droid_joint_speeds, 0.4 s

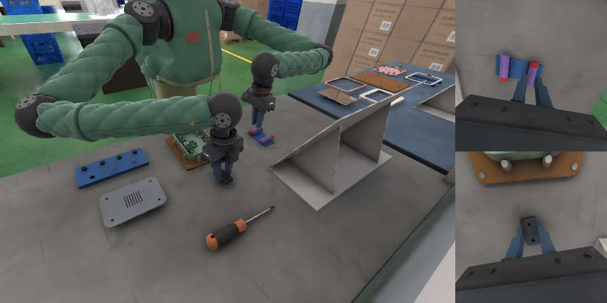R joints 56 59 -56 109 75 -98 45, 729 -383 27, 1 0 -100, 2 100 0, 29. L joints 76 18 -81 109 78 -98 -11, 635 -121 52, 0 0 -100, -98 18 0, 17. Torso joints 575. Camera 1042 -679 473, -54 54 -64, 69 72 3

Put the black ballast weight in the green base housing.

[0.10, 0.06, 0.07, 0.16, 0.15, -0.15, -0.28, 0.82, 0.00, 0.00, 0.00, 0.00, 0.00, 0.00, 0.00, 0.84, 0.000]
